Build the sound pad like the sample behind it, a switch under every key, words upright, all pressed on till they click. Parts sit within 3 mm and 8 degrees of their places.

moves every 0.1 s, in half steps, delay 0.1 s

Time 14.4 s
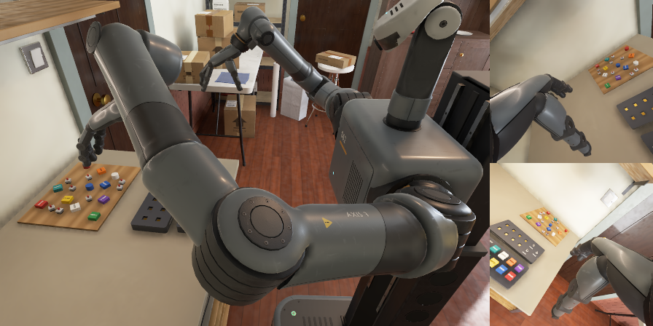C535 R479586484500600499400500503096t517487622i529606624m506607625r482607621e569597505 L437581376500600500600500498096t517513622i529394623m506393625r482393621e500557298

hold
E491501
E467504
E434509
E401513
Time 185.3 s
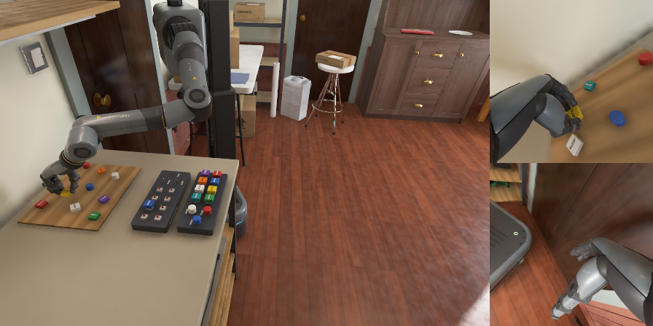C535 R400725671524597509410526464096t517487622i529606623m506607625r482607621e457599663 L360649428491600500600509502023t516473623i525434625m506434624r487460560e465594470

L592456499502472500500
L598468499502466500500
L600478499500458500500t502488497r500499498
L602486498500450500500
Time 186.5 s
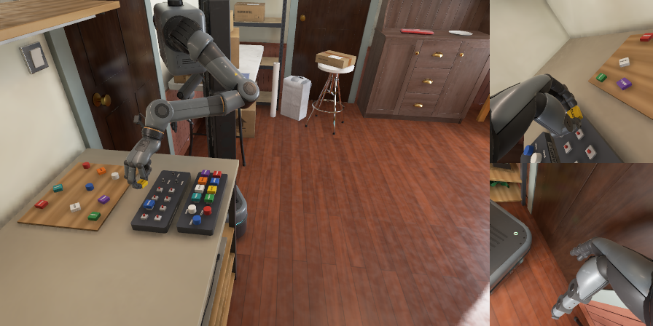C535 R400725671524597509410526464096t517487622i529606623m506607625r482607621e457599663 L423643426497600492526509596023t517473623i525434625m506434624r487458556e498605514

L533536498500466500500
L515532501500484498500
L502522501
hold
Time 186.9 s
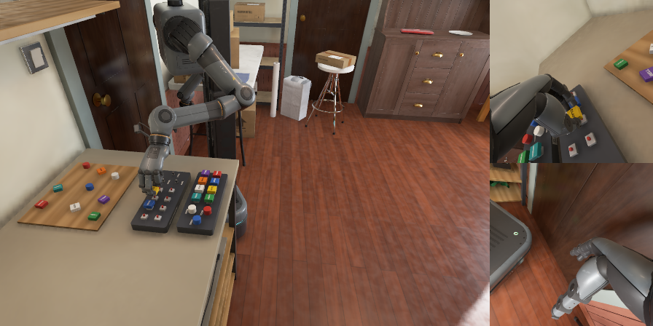C535 R400725671524597509410526464096t517487622i529606623m506607625r482607621e457599663 L427649426499600492511509599023t517473623i525434625m506434624r487458556e495610518

hold
hold
L500506500500498500500
L500512500
L500516498500498500500
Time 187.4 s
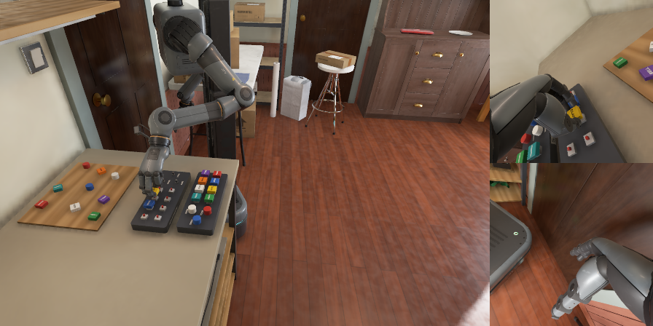C535 R400725671524597509410526464096t517487622i529606623m506607625r482607621e457599663 L427650426499600492510508599023t517473623i525434625m506434624r487458556e495610518

L498516499500498500500
L498512500
L500506500
hold
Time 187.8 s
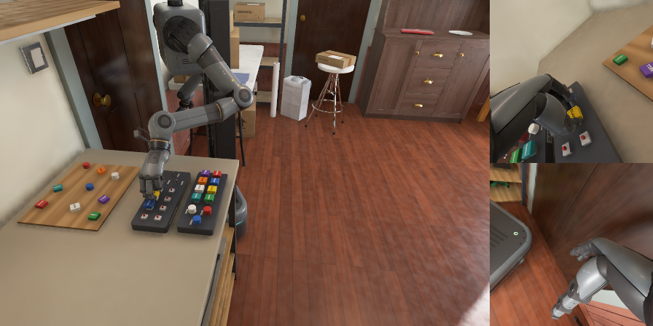C535 R400725671524597509410526464096t517487622i529606623m506607625r482607621e457599663 L427653426499600491509509599023t517473623i525434625m506434624r487458556e494611519

hold
Lt501494499i500503499m500503499
L500504500t499500500i500500501m500500501
Lt500501500i500499500m500499500
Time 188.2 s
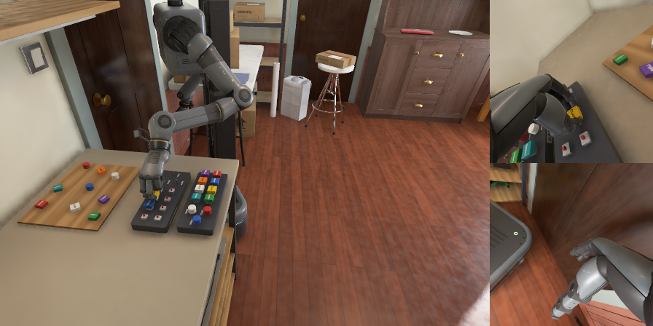C535 R400725671524597509410526464096t517487622i529606623m506607625r482607621e457599663 L427653426499600491510509599023t517473623i525434625m506434624r486458556e494611519

Lt500502500i500498500m500498500
Lt500502500m500497500
Lt500502500i500497500m500496500
Lt500502500m500495501
Lt500501500i500496500m500495501
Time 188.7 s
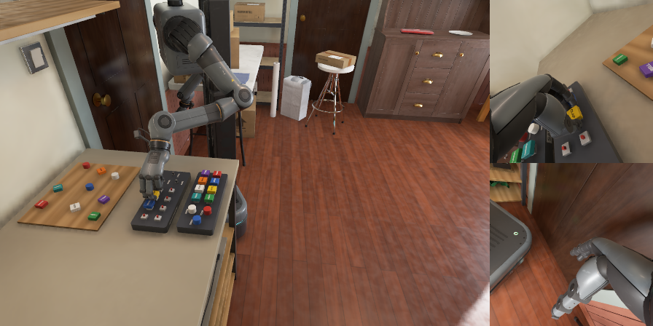C535 R400725671524597509410526464096t517487622i529606623m506607625r482607621e457599663 L427653426499600491509509599027t517476623i525432625m506433623r487458556e494611519

Lm500495501
Lm500494501
L501500496506502501500
L501494494514508499500i500496501m500494502
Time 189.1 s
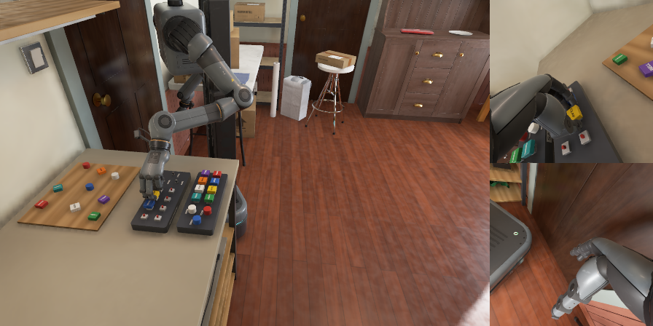C535 R400725671524597509410526464096t517487622i529606623m506607625r482607621e457599663 L427653426499600492510508599029t516477623i526431624m506432623r486458556e494611518

L501490494514510499500m500494502
L501492496508508498500m500494502
L501496498
L500498498i500498500
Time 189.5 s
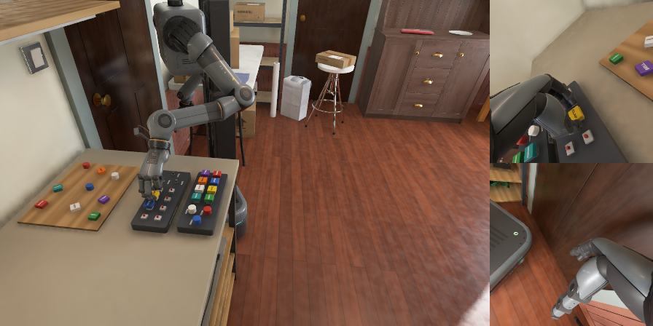C535 R400725671524597509410526464096t517487622i529606623m506607625r482607621e457599663 L427651426500600499515501599032t516477623i526429625m506429624r486458556e495609515

hold
Li500501500m500498501
Li500502500m500499501
Lt500495500i499506500m500505500r500502511
Li499506500m500505500
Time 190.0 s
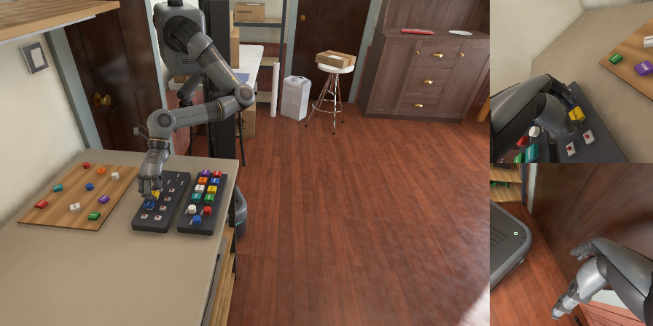C535 R400725671524597509410526464096t517487622i529606623m506607625r482607621e457599663 L427651426500600499515501599032t516477623i526429625m506428625r487458556e495609514

Li499506499m500506499r500501509
Lt500496500i500505499m500506499
Li500504500m500505500
Lt501495498i500503499m500502499r500500499
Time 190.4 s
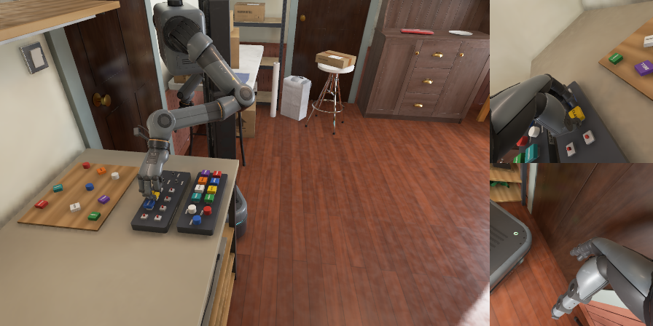C535 R400725671524597509410526464096t517487622i529606623m506607625r482607621e457599663 L427651426500600499515501599021t516472624i525436624m506435624r487460567e495609514

Lt501494498i500504499m500502499r500500498
Lt501494499i500504499m500503499
Lt500495500r500500498
Lt500496500i500503500
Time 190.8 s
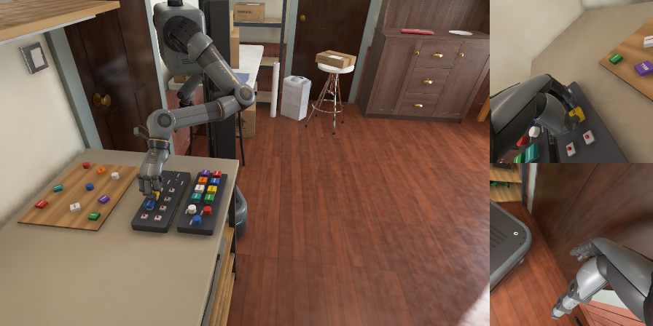C535 R400725671524597509410526464096t517487622i529606623m506607625r482607621e457599663 L427651426500600499515501599012t517467622i525439624m506437624r487460565e495608514

Lt500496499m500503499
L500504500500496500500t501495498i500503499r500500499
L500506500500490500500t501494498r500499498
L502510501500490500500t501493498i500503499m500504498
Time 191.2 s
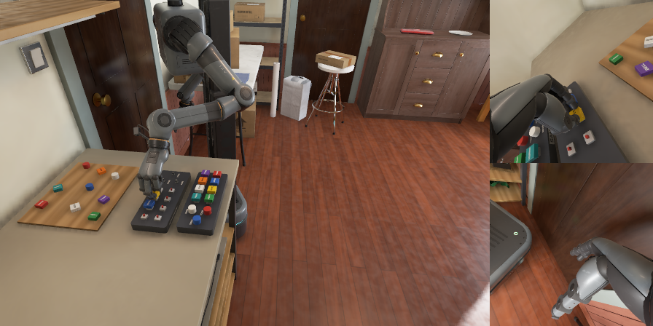C535 R400725671524597509410526464096t517487622i529606623m506607625r482607621e457599663 L427651426500600499513501599011t517467622i525441624m506437624r487460564e494609514

L502516501t501492498i500503499m500505498r500499498e500502502
L503524503t501491497i500504499r500500498
L503534503t501490497m500506498r500500497
L503538503t502489497i500505499
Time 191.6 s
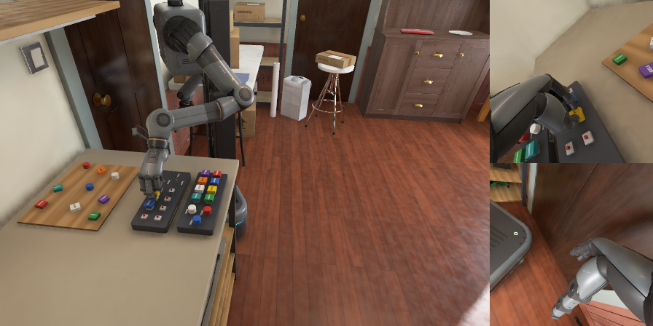C535 R400725672524597509410526464096t517487622i529606623m506607625r482607621e457599663 L427651426500600498510503599011t516466622i525441624m506436624r487459561e494610515

L505540503t502488496i500505498m500508497r500499498
L502532501t502487496i500506498r500499498
L502522500
L502512500t502486495i499507497m500510496
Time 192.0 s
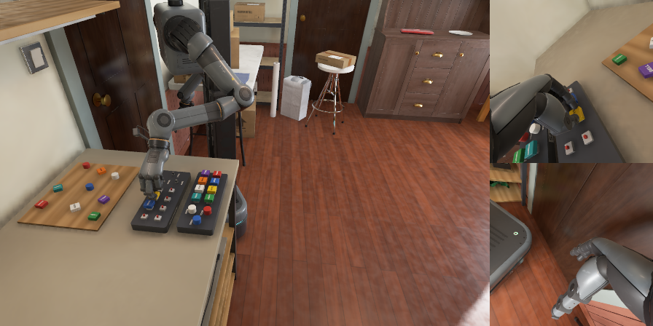C535 R400725672524597509410526464096t517487622i529606623m506607625r482607621e457599663 L427651426500600497510503599011t516465622i525440624m506436624r487458558e494610515

L500504500
L500500500t503483494i499508497m500510496r500500499
L500500500502500500500
hold
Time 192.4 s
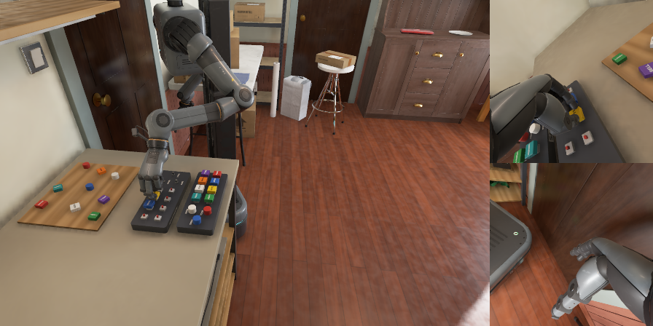C535 R400725671524597509410526464096t517487622i529606623m506607625r482607621e458599663 L427651426500600499510501600011t516466622i525441623m506436624r487458557e494610514

Lt502484494
Lt502486495i499507498m500509497
Lt502488496i500505498m500508497
Lt501497499i500498500m500502499r500501504
Lt501508501i501491501m500495500r500503507
Lt500512501i501488501m500492500r500501506
L500500500t500514502m500492501r500500506
